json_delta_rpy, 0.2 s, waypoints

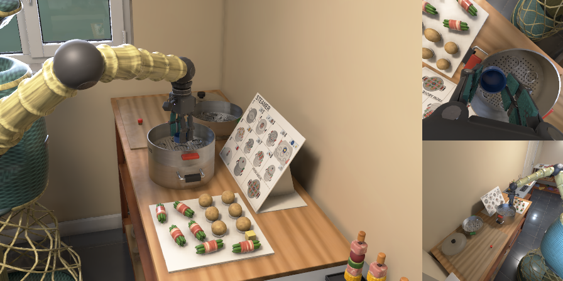R 676 -74 208, 0 0 -100, -48 88 0, 50. Base. Camera 598 -1535 927, 11 88 -45, 99 -11 3

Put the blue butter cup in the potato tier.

{"arm": {"position": {"x": 2.5, "y": 50.3, "z": -13.5}, "rotation": {"roll": 0.5, "pitch": -0.1, "yaw": -2.0}, "grip": 0.42}}
